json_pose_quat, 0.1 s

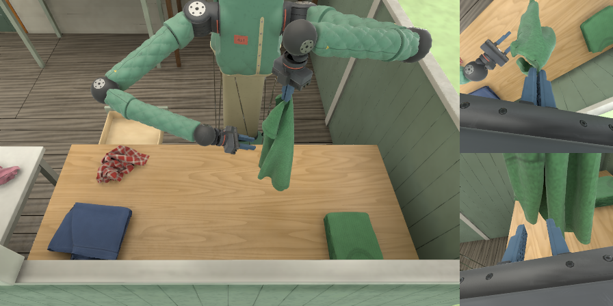R 648 -12 1132, -5 93 -36, 100 6 0, 32. L 709 73 1462, 0 0 -100, 75 66 0, 2. Base. Camera 1387 -121 2116, -57 1 -82, 2 100 1
{"right": {"position": [0.648, -0.012, 1.132], "rotation": [0.412, -0.567, -0.599, -0.387], "gripper": 0.032}, "left": {"position": [0.709, 0.073, 1.462], "rotation": [0.001, 0.411, 0.912, 0.001], "gripper": 0.002}, "base": [0.000, 0.000, 0.000]}

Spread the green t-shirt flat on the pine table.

{"right": {"position": [0.644, 0.002, 1.120], "rotation": [0.421, -0.558, -0.601, -0.387]}, "left": {"position": [0.708, 0.074, 1.462], "gripper": 0.004}}
